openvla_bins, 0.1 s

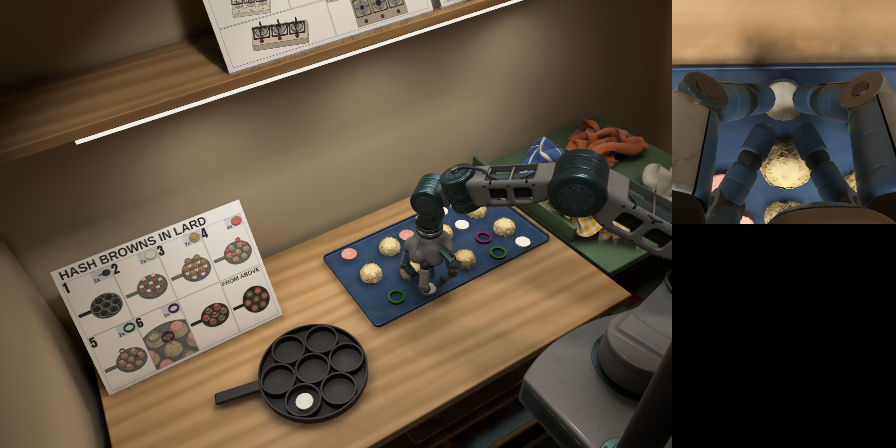R 222 134 1306, 10 75 66, -95 -13 28, 26, tips 0 -23 158, 23 0 157, 0 22 157, -23 0 157. Base. Camera 1024, -9 -75 -66

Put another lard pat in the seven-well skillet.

128 130 129 128 128 128 42 128 128 128 128 128 128 128 128 128 128 128 128 128 128 128
